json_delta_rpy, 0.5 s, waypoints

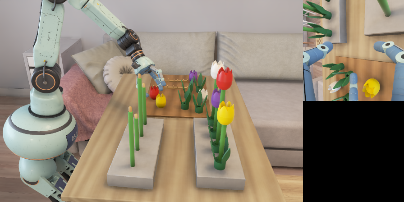R 455 -13 160, 53 -44 -72, -55 47 -69, 87, tips 0 -51 147, 45 25 147, -44 26 147. Base. Camera 533 -1145 665, -8 89 -45, 100 8 -1

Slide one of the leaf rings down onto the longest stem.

{"arm": {"position": {"x": 85.8, "y": 82.1, "z": 10.7}, "rotation": {"roll": 34.2, "pitch": 4.5, "yaw": -8.1}, "thumb": {"thumb_x": 0.0, "thumb_y": -0.2, "thumb_z": 0.0}, "index": {"index_x": 0.3, "index_y": 0.2, "index_z": 0.0}, "middle": {"middle_x": -0.1, "middle_y": -0.4, "middle_z": 0.0}}, "base": {"forward": -0.1, "left": 0.1, "turn_left": 0.0}}
